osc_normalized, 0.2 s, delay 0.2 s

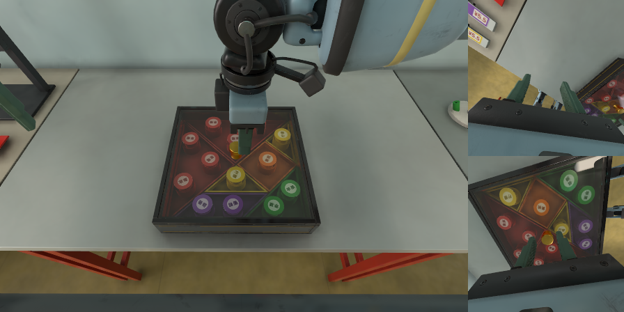R 469 -17 110, 0 0 -100, -100 0 0, 40. L 429 342 177, 0 -1 -100, 42 -91 1, 60. Base. Head 0 55. Camera 211 1 418, 58 0 -82, 0 -100 0

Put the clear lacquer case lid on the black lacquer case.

[-0.014, -0.292, 0.096, 0.000, 0.000, 0.000, -0.46, 0.000, 0.000, 0.000, 0.000, 0.000, 0.000, -0.09, 0.000, 0.000, 0.000, 0.000, 0.000]
